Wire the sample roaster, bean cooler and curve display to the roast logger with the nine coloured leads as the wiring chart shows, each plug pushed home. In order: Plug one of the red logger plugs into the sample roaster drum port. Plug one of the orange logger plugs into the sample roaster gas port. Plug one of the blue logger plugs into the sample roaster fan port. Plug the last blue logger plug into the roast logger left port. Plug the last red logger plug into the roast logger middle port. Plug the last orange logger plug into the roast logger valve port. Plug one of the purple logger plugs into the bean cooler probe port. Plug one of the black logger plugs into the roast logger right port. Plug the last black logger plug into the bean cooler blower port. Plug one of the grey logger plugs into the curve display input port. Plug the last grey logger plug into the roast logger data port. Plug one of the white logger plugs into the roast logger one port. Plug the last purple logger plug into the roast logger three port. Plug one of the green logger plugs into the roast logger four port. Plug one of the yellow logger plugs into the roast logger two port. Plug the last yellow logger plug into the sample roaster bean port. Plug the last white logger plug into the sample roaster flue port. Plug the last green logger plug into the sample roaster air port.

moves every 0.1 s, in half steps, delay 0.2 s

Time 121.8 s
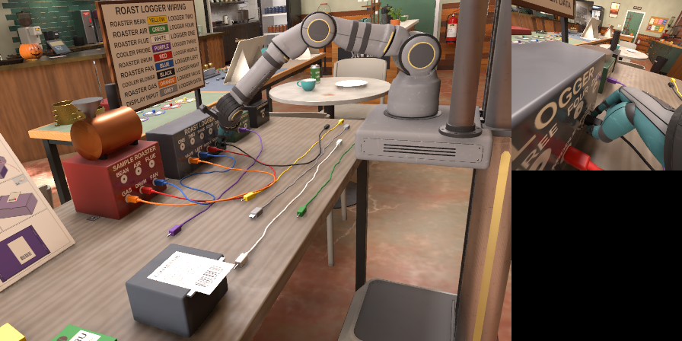C522 R462600568449583525544500590009t507525603i513555606m506537553e539515528

R545446477504488488500t502500500m499500505e532430482
R549460469506480479500t501502500m499500504
R546478467508474473500
R544490466510470470500i500499500
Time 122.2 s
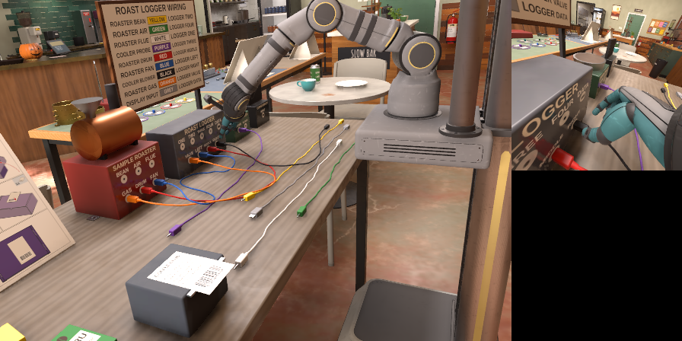C522 R468592565451584524540498592015t512519604i513559605m505536559e544504526

R541496466510468470500m500501501
R541498466512466469500m500501501
R542498469510466467500
R540500468510468467500
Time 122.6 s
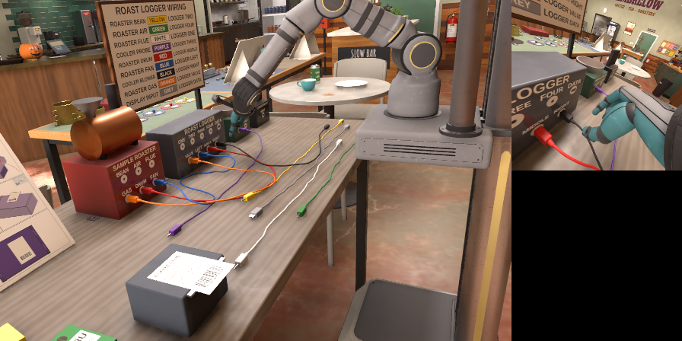C522 R476590559461590521522487597014t512520604i513558605m505536562e548498523

R542500469509468469500
R540500468510468470500
R540500468510468470500
R541500466512468469500
